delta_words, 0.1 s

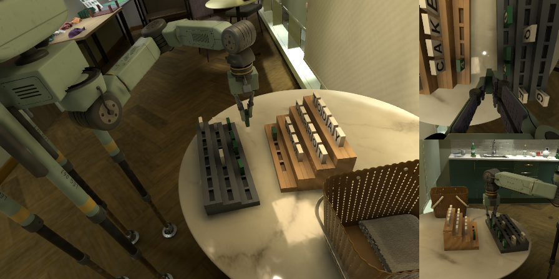R 34 453 624, -1 100 0, -100 -1 -5, 11. Base. Camera 1346, -13 65 75, 98 19 0

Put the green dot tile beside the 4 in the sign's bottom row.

R right 44 up 3 near 27 cw 2 close 11 B500500500
